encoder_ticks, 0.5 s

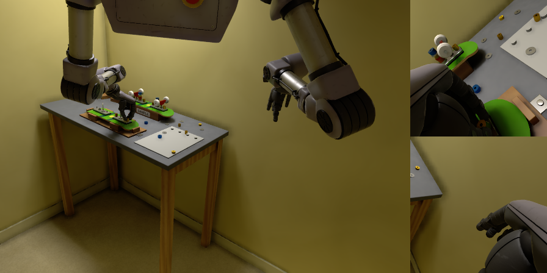R joints -36 30 139 9 -65 24, 306 -329 1006, 0 0 -100, 100 0 0, 96, tips 15 -12 123, 26 105 124, 5 106 125, -16 106 122, -40 102 103. L joints 5 12 85 36 -62 -43, 483 294 846, 0 1 -100, -81 59 1, 6, tips 16 -36 124, 21 -58 125, 5 -55 125, -11 -40 65, -27 -38 59. Torso joints 764. Base. Camera -693 -130 1348, 90 4 -43, 9 -99 8
1642,2385,3631,2155,1313,2327,96,15,-12,123,26,105,124,5,106,125,-16,106,122,-40,102,103,2105,2186,3019,2454,1345,1559,6,16,-36,124,21,-58,125,5,-55,125,-11,-40,65,-27,-38,59,764,0,0,2048

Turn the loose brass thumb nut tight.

1642,2385,3632,2155,1313,2326,96,15,-12,123,26,105,124,5,106,125,-16,106,122,-40,102,103,2355,2198,2684,2588,994,860,0,17,-54,117,20,-48,121,5,-47,120,-11,-40,59,-27,-38,54,764,0,0,2048
